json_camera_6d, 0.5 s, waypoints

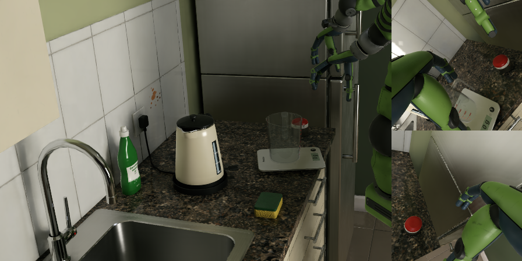R 472 -237 1982, 8 92 37, -39 -32 87, 118, tips 15 -28 141, 23 110 144, 6 110 144. L 453 -129 1829, -21 93 30, 75 35 -56, 109, tips 16 22 143, 19 -104 145, 5 -100 143. Camera 835, -8 -92 -37
{"right": {"position": [0.472, -0.237, 1.982], "rotation": [-0.918, 0.216, -0.334, -0.389, -0.315, 0.866], "gripper": 0.118, "thumb": [0.015, -0.028, 0.141], "index": [0.023, 0.110, 0.144], "middle": [0.006, 0.110, 0.144]}, "left": {"position": [0.453, -0.129, 1.829], "rotation": [0.629, -0.103, 0.770, 0.747, 0.352, -0.564], "gripper": 0.109, "thumb": [0.016, 0.022, 0.143], "index": [0.019, -0.104, 0.145], "middle": [0.005, -0.100, 0.143]}}

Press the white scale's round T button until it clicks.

{"right": {"position": [0.472, -0.237, 1.982], "rotation": [-0.918, 0.216, -0.334, -0.389, -0.316, 0.865], "gripper": 0.118, "thumb": [0.015, -0.028, 0.141], "index": [0.023, 0.110, 0.144], "middle": [0.006, 0.110, 0.144]}, "left": {"position": [0.453, -0.129, 1.829], "rotation": [0.629, -0.103, 0.770, 0.747, 0.352, -0.564], "gripper": 0.118, "thumb": [0.015, 0.028, 0.141], "index": [0.023, -0.110, 0.144], "middle": [0.006, -0.111, 0.144]}}
